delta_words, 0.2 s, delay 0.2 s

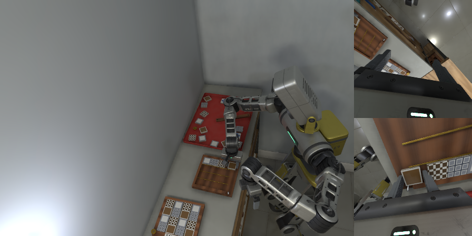R 84 1435 986, -2 100 1, -94 -2 35, 49. L 126 1169 645, 0 100 0, 19 0 -98, 110. Base. Camera 1466, -12 71 70, 99 16 0

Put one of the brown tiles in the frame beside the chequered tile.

R right 4 up 7 near 3 tipaway 3 tipleft 9 L right 0 B500500500
